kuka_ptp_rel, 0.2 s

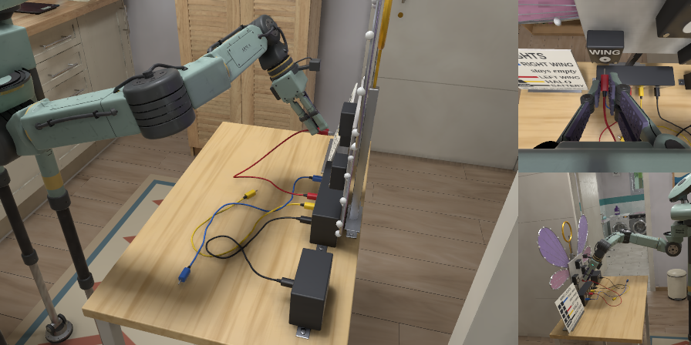R joints -3 107 -88 92 71 -87 -96, 707 446 199, 58 12 -81, 21 -98 0, 13. Torso joints 615. Base. Camera 1003 -451 675, -37 74 -55, 89 45 1

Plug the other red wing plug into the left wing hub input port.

PTP_REL {A1 0.00, A2 -0.19, A3 -0.07, A4 -0.69, A5 -0.16, A6 0.30, A7 -0.63}
GRIP(0.1)
